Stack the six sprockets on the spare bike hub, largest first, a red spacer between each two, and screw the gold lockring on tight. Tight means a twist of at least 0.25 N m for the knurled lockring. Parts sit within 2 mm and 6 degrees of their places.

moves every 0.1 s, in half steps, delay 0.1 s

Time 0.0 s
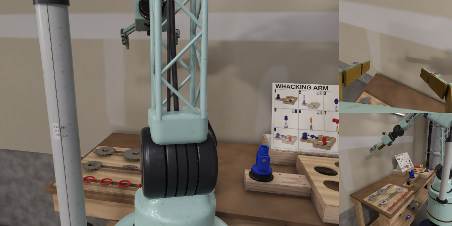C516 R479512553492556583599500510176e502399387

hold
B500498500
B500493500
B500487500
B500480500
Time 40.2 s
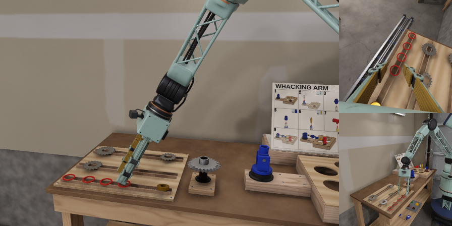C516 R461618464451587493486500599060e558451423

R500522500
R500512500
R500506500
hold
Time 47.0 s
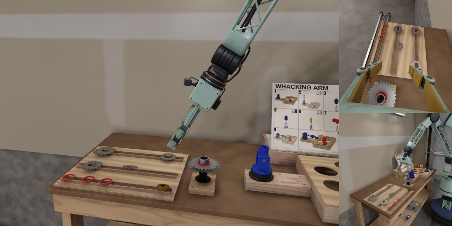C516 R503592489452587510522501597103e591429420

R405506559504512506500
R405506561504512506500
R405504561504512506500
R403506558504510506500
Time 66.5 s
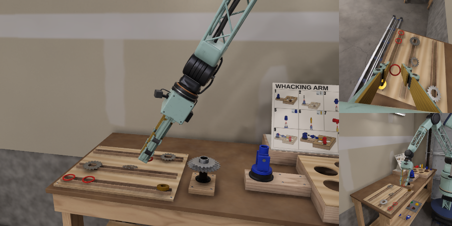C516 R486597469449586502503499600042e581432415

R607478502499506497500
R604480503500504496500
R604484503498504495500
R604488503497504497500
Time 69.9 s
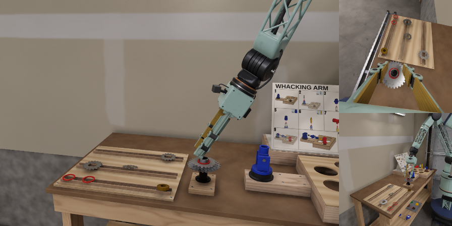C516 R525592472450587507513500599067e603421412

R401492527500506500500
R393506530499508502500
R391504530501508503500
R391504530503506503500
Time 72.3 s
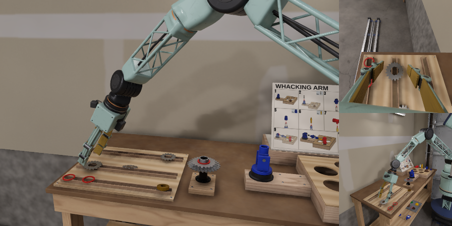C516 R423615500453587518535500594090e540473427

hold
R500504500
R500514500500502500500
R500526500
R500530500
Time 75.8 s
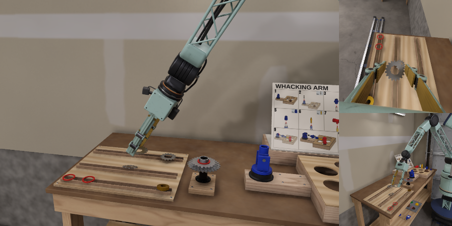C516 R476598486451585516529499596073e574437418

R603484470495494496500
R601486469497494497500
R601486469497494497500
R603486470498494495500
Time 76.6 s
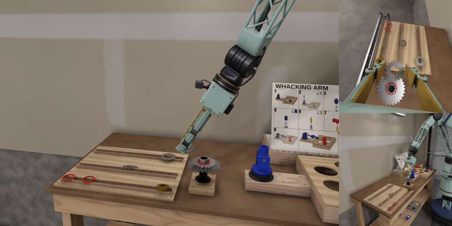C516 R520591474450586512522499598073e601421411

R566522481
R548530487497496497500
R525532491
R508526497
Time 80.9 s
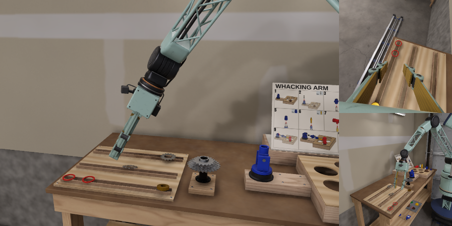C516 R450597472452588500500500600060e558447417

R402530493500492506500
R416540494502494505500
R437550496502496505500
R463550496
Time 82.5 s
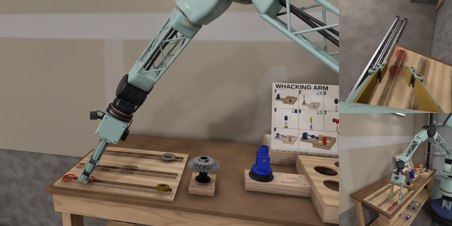C516 R428620471450587497495500600060e541468422

hold
hold
R500500500500500500460
R500500500500500500460
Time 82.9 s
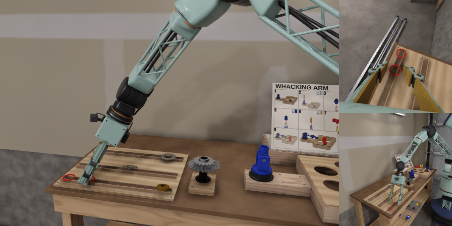C516 R428621471450587498495500600060e541468422

R500500500500500500460
R500500500500500500460
R500500500500500500460
R500500500500500500490
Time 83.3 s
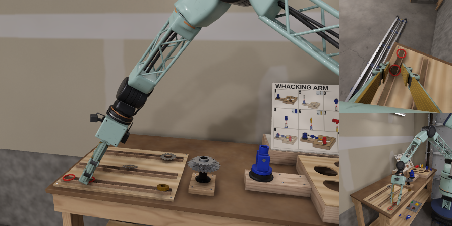C516 R428621471450587498495500600043e541468422

R500500500500500500490
R500500500500500500490
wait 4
R502488501
R508472501
R530456499
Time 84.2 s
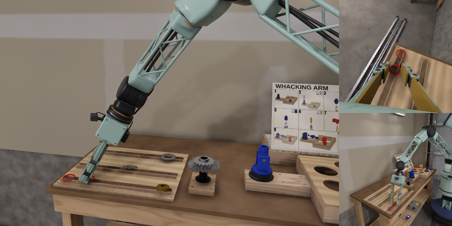C516 R428618471450587498495500600043e542466422

R555448498498502499500
R580448500498504499500
R595456499499504497500
R601462500497504497500
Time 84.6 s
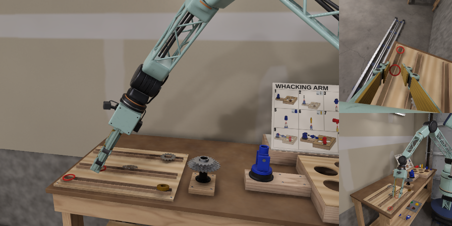C516 R444607471449586500498499600043e554452419

R604466499497504497500
R607472497498504495500
R607476497
R607478497498502495500
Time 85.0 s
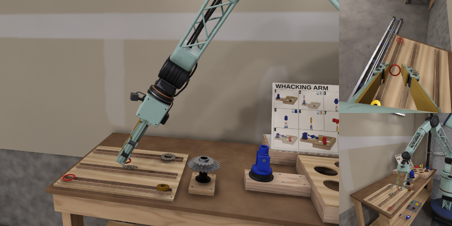C516 R467600471449586502501499600043e569440417

R608480500497504497500
R608480498497504497500
R608480498498504495500
R608482498498504495500
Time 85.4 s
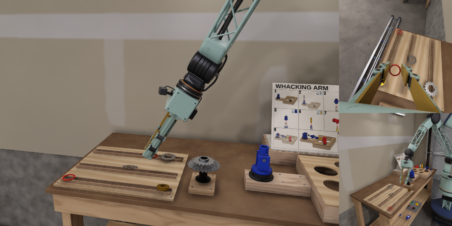C516 R490595471449586503505499600043e584430415

R608484500498504495500
R608486500497504497500
R608488498497504497500
R602494498499504497500
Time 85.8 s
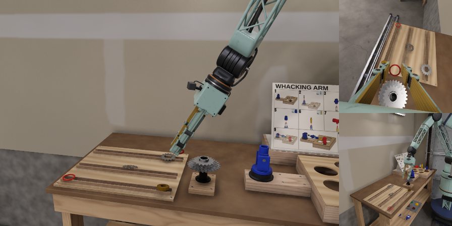C516 R514591471449586505509499600043e598422412

R593504499500504496500
R572520499498504495500
R550532499
R526534500500502496500
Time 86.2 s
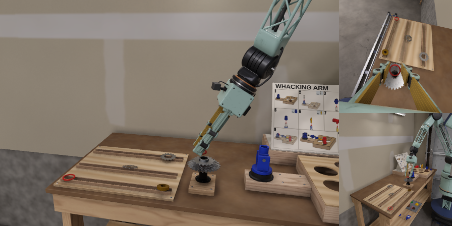C516 R530594470449586506512500599043e606421414

R511528500
R500518500
R497508501
R501502498
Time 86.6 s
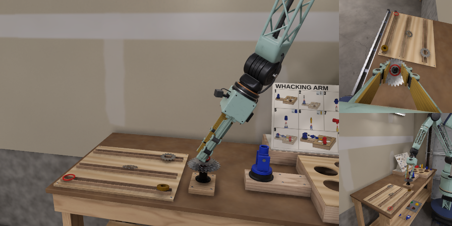C516 R531598470451587507512499599043e604422416

R501502498
hold
R502502501
hold
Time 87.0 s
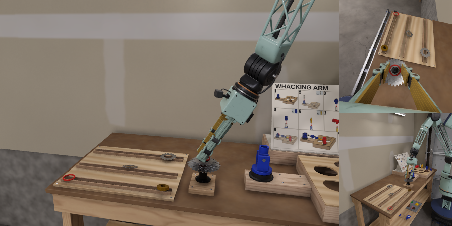C516 R531598470451587507512499599043e604422416

R500504500
hold
hold
hold
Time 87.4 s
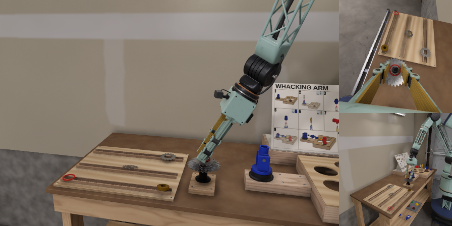C516 R531599470451587507512499599043e604423416

R500504500
R500506500500500500513
hold
hold
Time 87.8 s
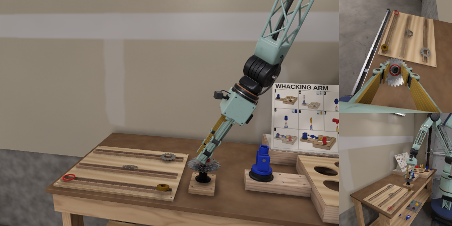C516 R531600470451587507512499599043e603423417

hold
hold
hold
hold
hold
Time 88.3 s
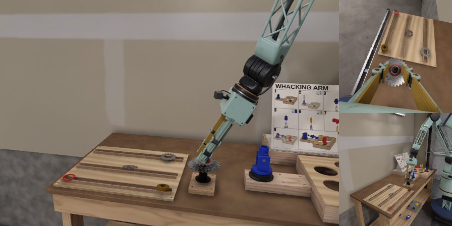C516 R531600471451587507512499599056e603423417

hold
hold
R500484500500500500527
R496468505
R483456527500498500500
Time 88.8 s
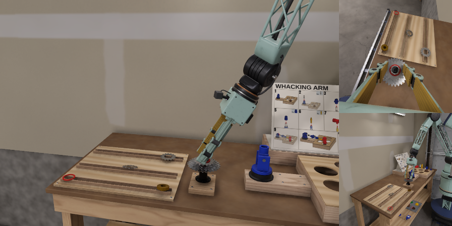C516 R531598471451587507512500599072e605421415

R464460557500496500500
R452480578498494499500
R443498587499494502500
R441510593501494503500
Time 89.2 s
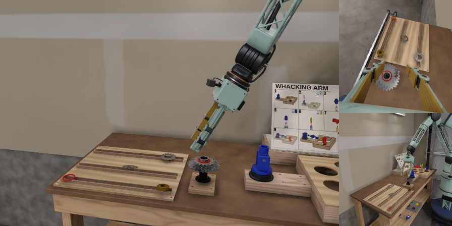C516 R523591483451587504509500600083e602425420

R442512591501494503500
R442516591503496503500
R442520591503496503500
R443528587504496506500
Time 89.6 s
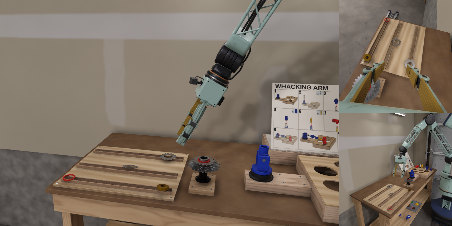C516 R511594503452588501504501600083e594437434

R447538584504496506500
R457552565504496506500
R469562546
R482562523505500504500
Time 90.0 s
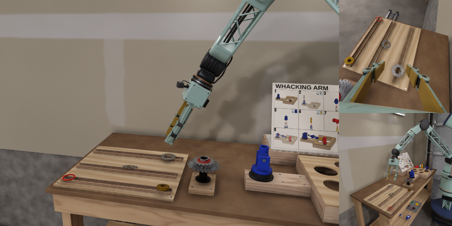C516 R501604519451587498499502600083e587452447

R493552508
R498538499503502503500
R500526500
hold
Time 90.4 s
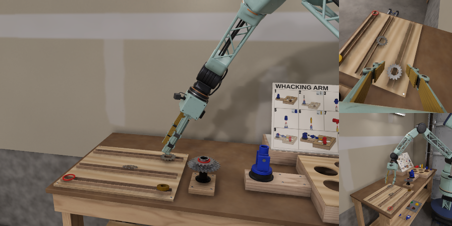C516 R499614521450587499499501600083e584457451

hold
R501500498
hold
R500504500
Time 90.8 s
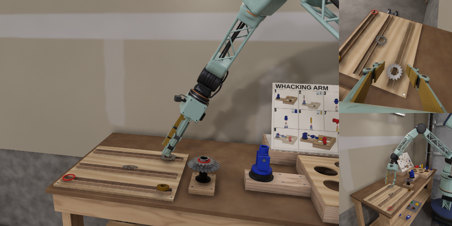C516 R499615521450587500499500600083e584457451

R502514501
R503526499500502500500
R503528499
R501522498
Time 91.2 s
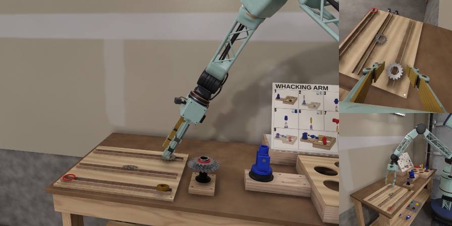C516 R500619521450587500500500600083e584459453

R500512500
hold
R500500500
R500500500500500500460
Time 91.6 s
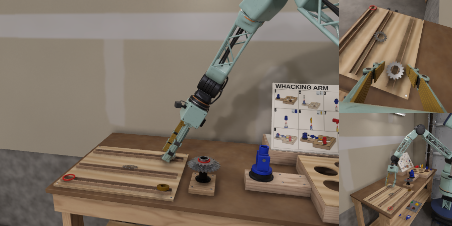C516 R500621520450587500500500600083e583460453

R500502500500500500460
R500500500500500500460
R500500500500500500460
R500500500500500500490
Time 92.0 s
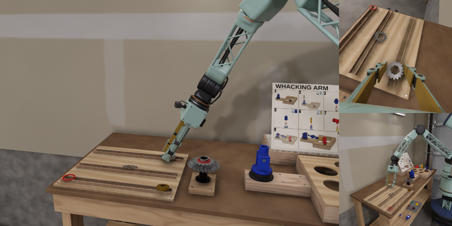C516 R500621520450587500500500600065e583460453

R500500500500500500490
R500500500500500500490
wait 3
R500488500
R501472498
R509448488
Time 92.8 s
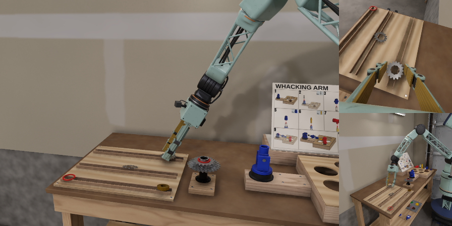C516 R500618520450586500501500600065e584458452

R516432476500502500500
R526426457500504500500
R537432439499504497500
R545442425497504497500
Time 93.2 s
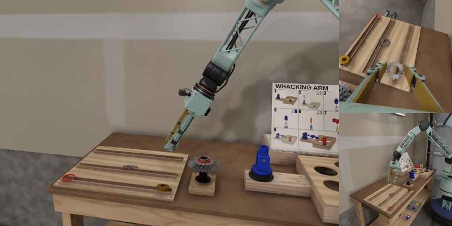C516 R505603512449586503504499600065e590444441

R550450419496504499500
R551462415496504499500
R554466414496504499500
R554476414
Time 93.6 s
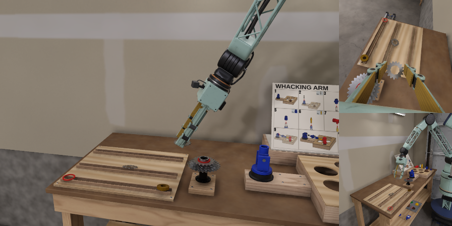C516 R517594494449586506509498600065e599430426

R555484412494502498500
R551496417494504498500
R546506424495504496500
R536518441497502497500
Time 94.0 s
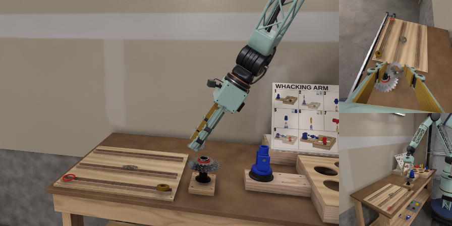C516 R528592476449586507513499599065e605421415

R526528457
R513532477496500499500
R504528491
R501516498
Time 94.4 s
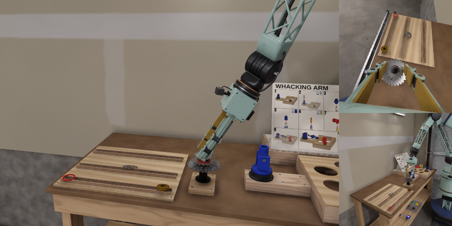C516 R531598470450586507513500599065e605422416

R498508499
R500502500
hold
hold
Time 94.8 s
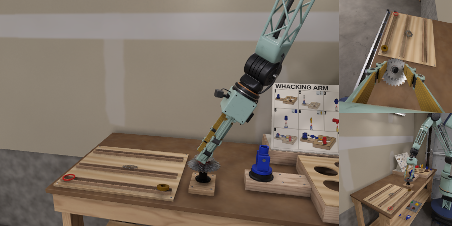C516 R531598470450587507513500599065e604422416

R499504502
hold
R500506500
hold
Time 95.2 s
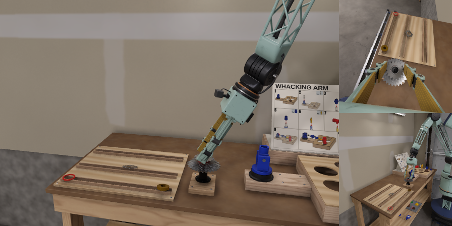C516 R531598470450586507513500599065e604422416

hold
R500504500
R500502500
hold
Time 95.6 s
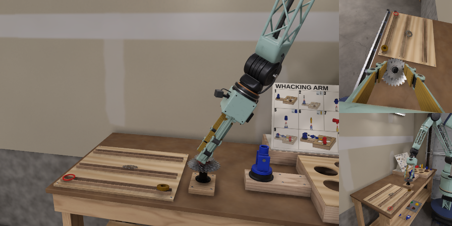C516 R531598470450586507513500599065e604422416

hold
hold
R501502503
R499504502
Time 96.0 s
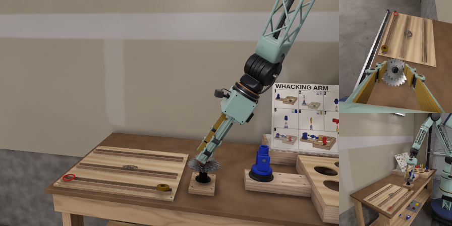C516 R531598471450587507513500599065e604422416

hold
R498502499
hold
R500502500
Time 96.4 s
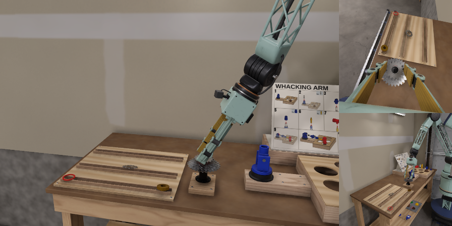C516 R531599471450587507513500599065e604423417

hold
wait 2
R500502500
R501504498500500500512
R501504498
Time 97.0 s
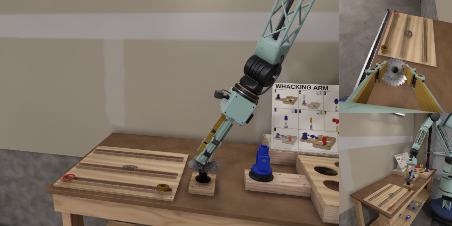C516 R531600471450587506513500599065e604423417

hold
hold
hold
hold
R499484502500500500483
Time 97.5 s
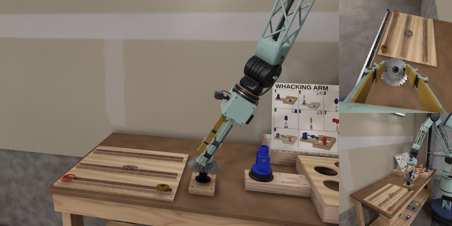C516 R531600470450587506513500599077e604423417

R493468501
R465460507
R429464517
R406482520
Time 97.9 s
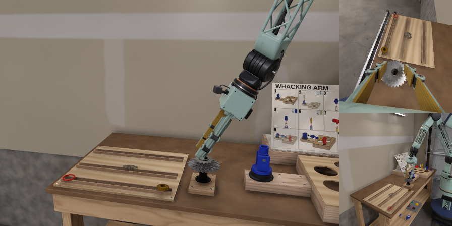C516 R526593472450587507513500599061e603421413

R396496517
R392504513
R391504508
R392504506
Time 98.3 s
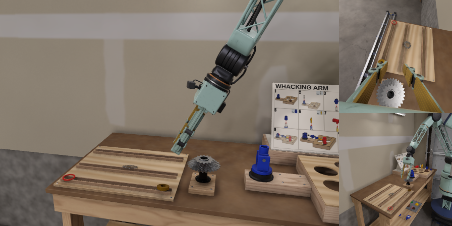C516 R504593475452587506513501599060e590427414

R391504504
R390502501
R388504500
R390506499
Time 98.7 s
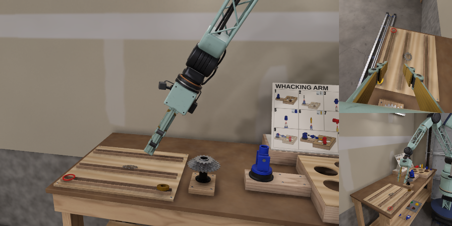C516 R480594475452588506513501599060e576434415

R390504499
R389504498502498505500
R389506498
R389508498
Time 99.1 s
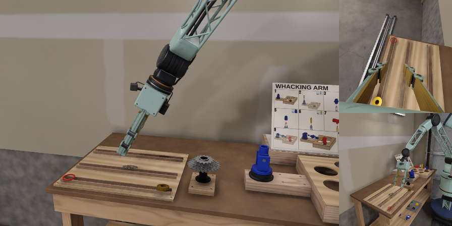C516 R457595475452588505512500599060e563443415

R389508497
R391512497
R391516497
R391520497
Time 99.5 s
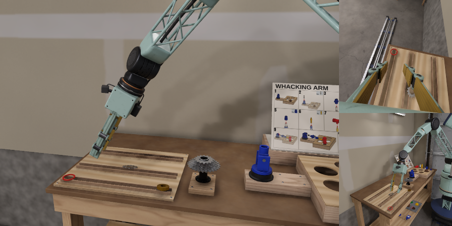C516 R434598475452588505512500599060e549454415

R393526498
R406536497
R425546498
R456552497
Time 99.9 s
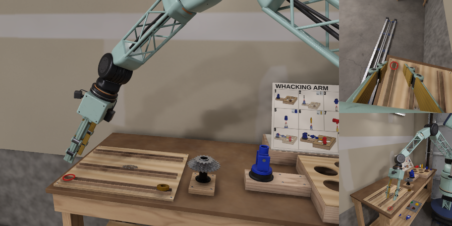C516 R413604475453588505512500599060e536469416

R483550500
R496536499
R500526500
R501514498
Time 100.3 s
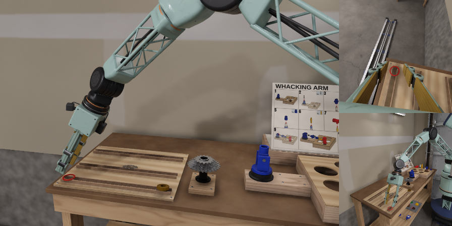C516 R409613475451587506512500599061e533474418

hold
hold
hold
R499514502
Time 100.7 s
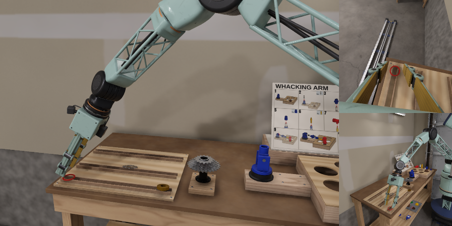C516 R409614474450586506512500599060e533474418

R497528501
R497532501
R498522499
R500512500
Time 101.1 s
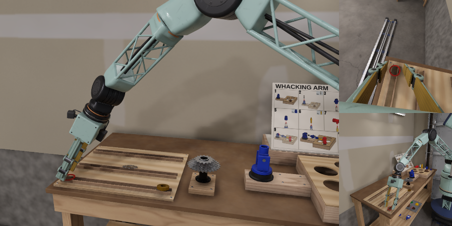C516 R408619475450587506512500599061e531477419

hold
hold
R500500500500500500460
R500500500500500500460
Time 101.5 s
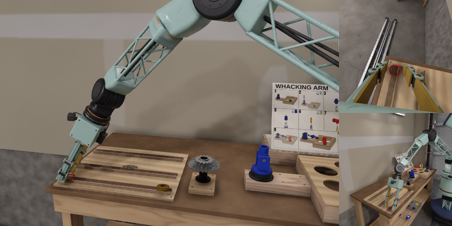C516 R408620475450586506512500599061e531478419

R500500500500500500460
R500500500500500500460
R500500500500500500460
R500500500500500500490
